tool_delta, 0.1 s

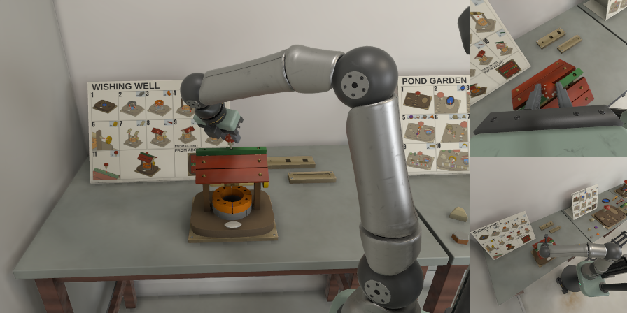R -16 434 903, 30 77 56, 88 0 -48, 29. Camera 1611, 0 48 88, 100 1 0

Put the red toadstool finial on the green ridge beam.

R499500504500499500488
